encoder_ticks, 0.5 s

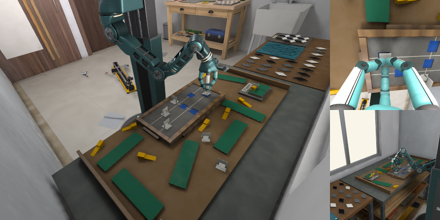R joints -99 49 90 22 -105 144, -28 537 70, 11 10 -99, 81 -58 3, 1, tips 0 -8 152, 6 4 152, -10 6 152. Torso joints 486. Base. Camera 684 861 563, -57 -51 -64, -62 78 -7
921,2610,3071,2301,855,3684,1,0,-8,152,6,4,152,-10,6,152,486,0,0,2048

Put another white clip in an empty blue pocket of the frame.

917,2612,3051,2303,856,3684,0,0,-3,150,0,0,148,-3,1,148,486,0,0,2048
